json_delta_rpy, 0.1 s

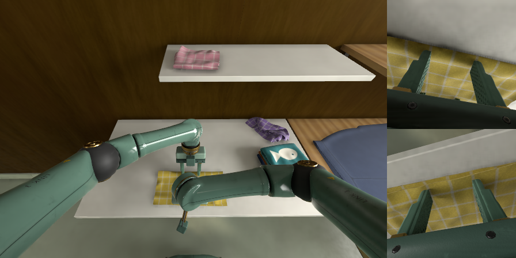R 333 12 778, 22 1 -98, 1 100 1, 56. L 441 11 779, -29 1 -96, 0 -100 -1, 55. Base. Head 0 48. Camera 141 0 1383, 67 0 -74, 0 -100 0

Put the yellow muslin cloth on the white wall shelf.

{"right": {"position": {"x": 0.2, "y": 0.0, "z": -2.2}}, "left": {"position": {"x": 0.0, "y": -0.1, "z": -2.0}}}
